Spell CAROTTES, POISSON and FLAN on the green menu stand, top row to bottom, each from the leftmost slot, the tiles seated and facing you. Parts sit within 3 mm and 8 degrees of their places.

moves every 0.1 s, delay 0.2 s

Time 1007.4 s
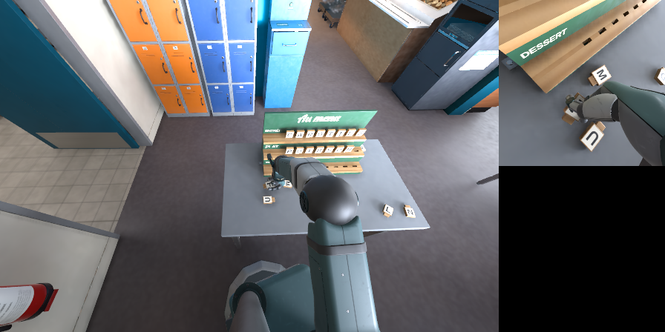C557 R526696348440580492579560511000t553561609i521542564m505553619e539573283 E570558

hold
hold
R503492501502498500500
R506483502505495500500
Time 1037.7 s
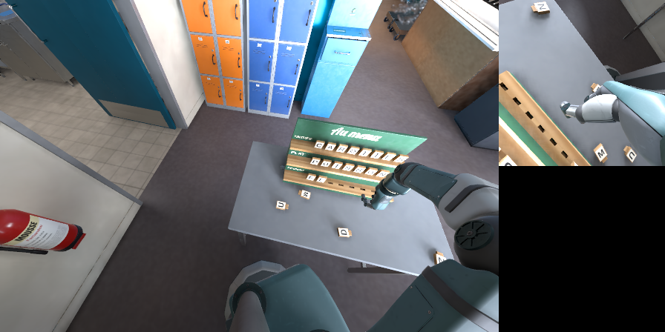C557 R627664323506580560492560420000t553546617i521542564m504552623e580553257 E570558

hold
B506500500
B518500500
B531500502
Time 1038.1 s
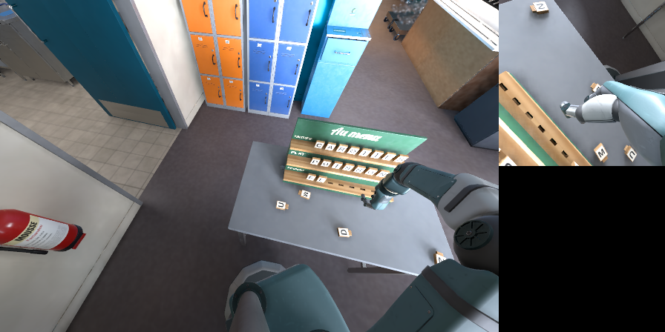C557 R627664323506580560493560421000t553546617i521542564m504552623e581553257 E570558

B542500506
B551501507
B559501506
R501500500 B565501504
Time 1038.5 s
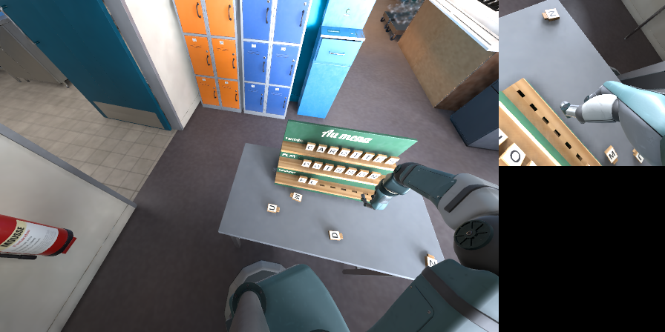C557 R627664323506580560493560421000t553546617i521542564m504552623e580553257 E570558

B567501502
B567501502
B564501502
B559501501
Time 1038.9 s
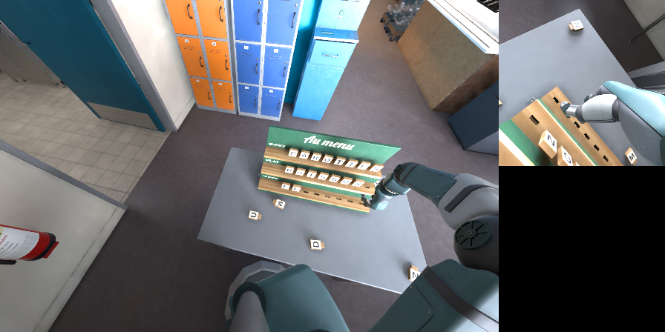C557 R627664323506580560493560421000t553546617i521542564m504552623e580553257 E570558

B551501500
B542501499
B530501499
B517500498
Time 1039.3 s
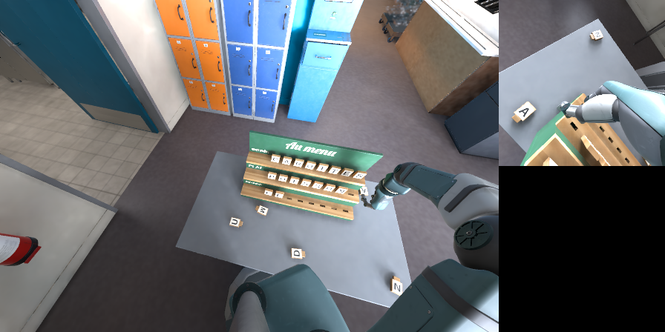C557 R626664323505580560493560420000t553546617i521542564m504552623e579553257 E570558

hold
hold
hold
hold
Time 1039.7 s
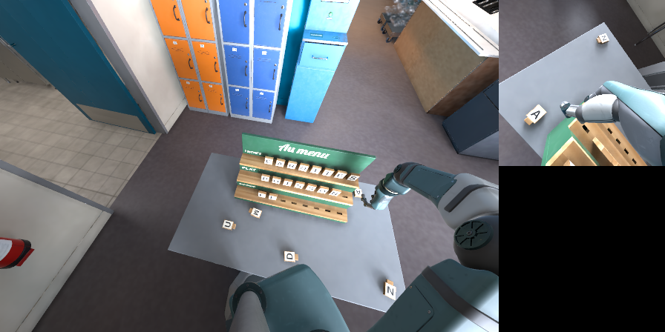C557 R627664323506580560493560421000t553546617i521542564m504552623e580553257 E570558

hold
hold
hold
R505509503
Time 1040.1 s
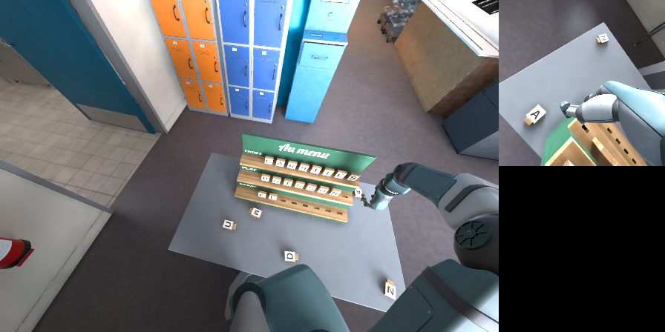C557 R627664323506580560493560421000t553546617i521542564m504552623e580553257 E570558

R511520507
R515531512
R516536516500501500500
R515538517
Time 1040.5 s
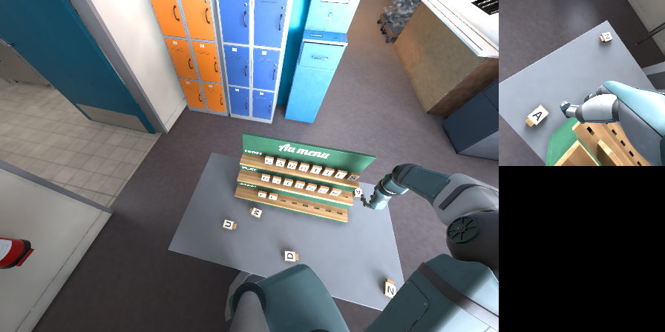C557 R630671326505580560493560420000t553546617i521542564m504552623e584559261 E570558

R513537516
R509530514
R505521510
R502511506
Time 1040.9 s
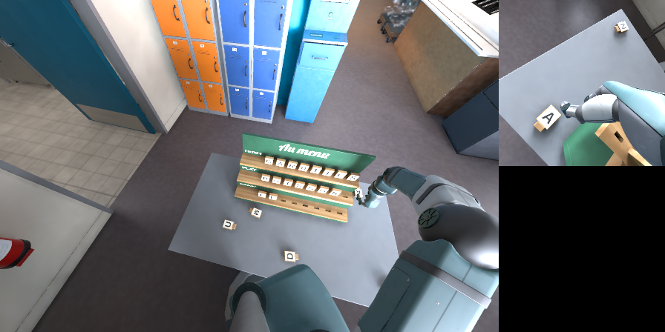C557 R636686332506580559492560420000t553546617i521542564m504552623e589573268 E570558

hold
hold
hold
hold
Rt500502499m500492494
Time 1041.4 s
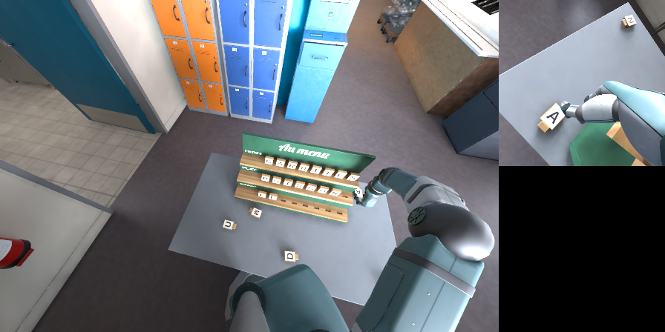C557 R636689334506580560492560421000t553546617i521542564m504552623e590576269 E570558

Rt504502498
Rt504502498m501494495
Rt503501498m501496496
Rt503501498m500497496
Rt503501498m500498496
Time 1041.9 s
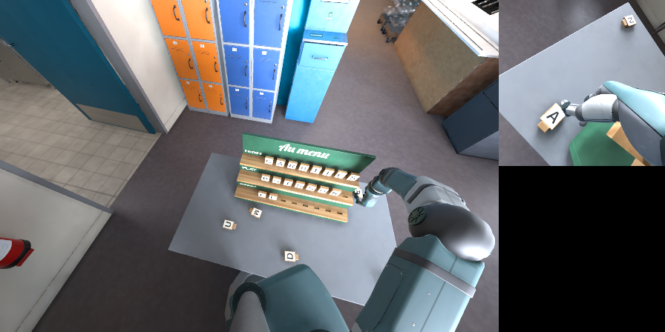C557 R636689334506580560492560421000t556548615i521542564m505544617e590576269 E570558

Rt503502498m500499497
Rt503502498
Rt503501498
Rt503501498
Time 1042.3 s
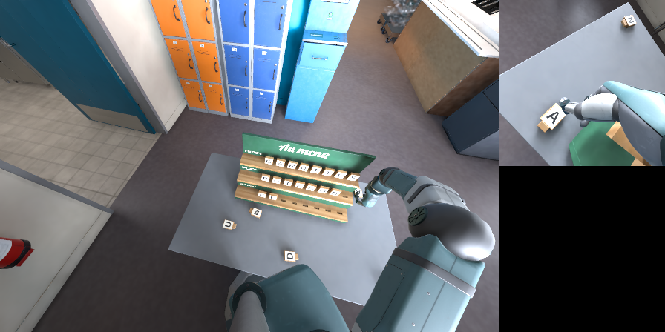C557 R636689334506580560492560421000t560550612i521542564m505541612e590576269 E570558

Rt503501498
Rt503501498
R500500501t501497501
R503501506500501500500t501497500
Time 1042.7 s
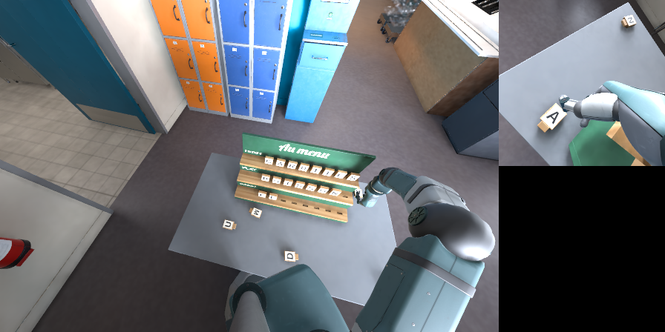C557 R636689334506580560492560421000t564551610i521542564m505541612e590576269 E570558

R505503513500503500500
R507506518500504500500t500499500
R508509519500504500500t500501500
R507513516500503500500t500501500
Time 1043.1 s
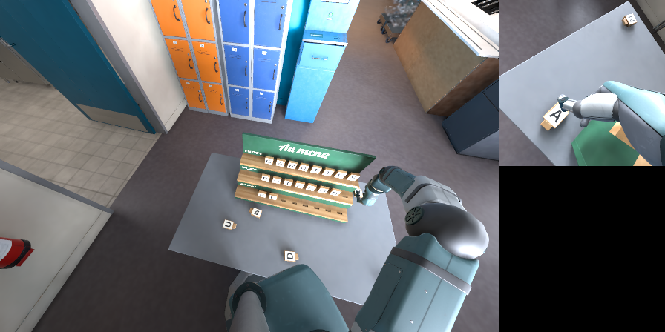C557 R638690338508580560490560421000t565548610i521542564m505541612e590581271 E570558

R505517512501502500500
R503518506t500499500
R501517502501501499500
R501513500
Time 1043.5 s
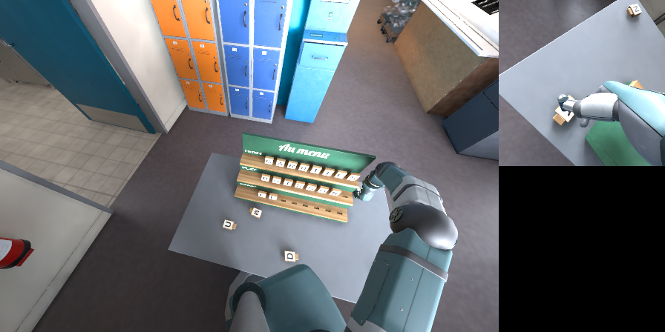C557 R640696344510580559487560421000t565549610i521542564m505541612e592592274 E570558

R500509500500500500500
R500505500
R500504500
R500503502
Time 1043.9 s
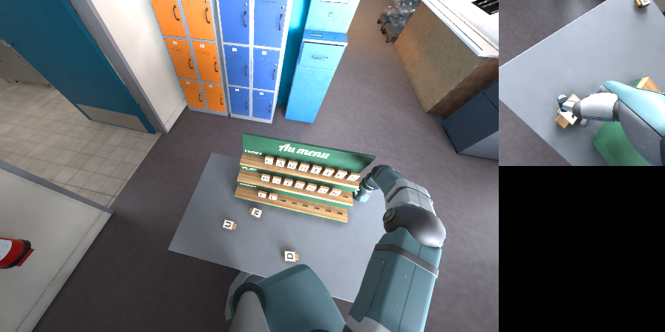C557 R640701344510580559487560421000t565548610i521542564m505541612e592595275 E570558

R501501504
R502500503
R503500501
R503500499
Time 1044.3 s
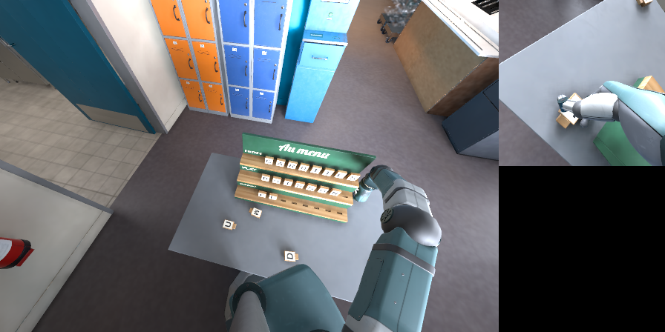C557 R641702345510580559487560421000t565548610i521542564m505541612e592597275 E570558

R502501499
R501502500
R501502500500501500500
hold
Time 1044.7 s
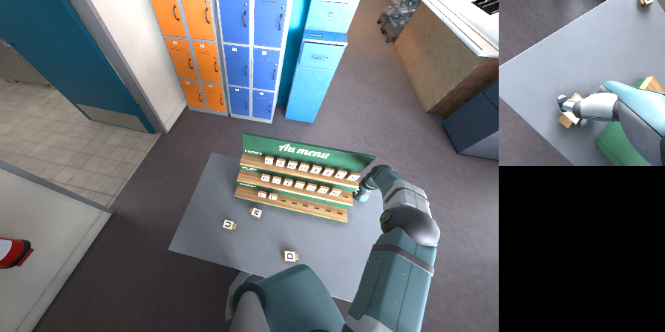C557 R642702345510580559487560421000t565548610i521542564m505541612e592598275 E570558

R500502500i500500499m500501501
Rm500502502
Rm500503503
R500501500t492507501i500501500m500504504
